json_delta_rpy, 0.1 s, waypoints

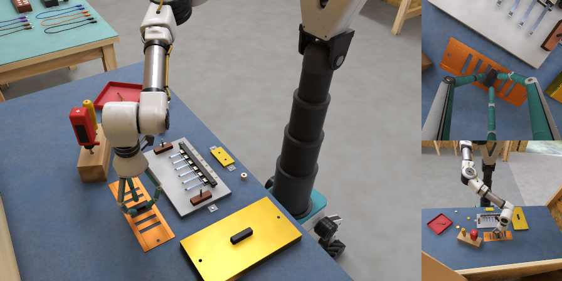R 664 -14 28, 0 0 -100, 10 99 0, 32, tips 0 -23 200, 19 11 200, -20 11 200. Base. Camera 885 592 808, -45 -59 -67, -79 61 0

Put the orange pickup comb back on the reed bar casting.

{"arm": {"position": {"x": 0.0, "y": -1.2, "z": -12.4}, "rotation": {"roll": 0.3, "pitch": -0.4, "yaw": 0.0}, "thumb": {"thumb_x": 0.0, "thumb_y": -0.2, "thumb_z": 0.1}, "index": {"index_x": 0.5, "index_y": 0.6, "index_z": 0.1}, "middle": {"middle_x": -0.1, "middle_y": 0.5, "middle_z": 0.1}}, "base": {"forward": 0.0, "left": 0.2, "turn_left": 0.0}}
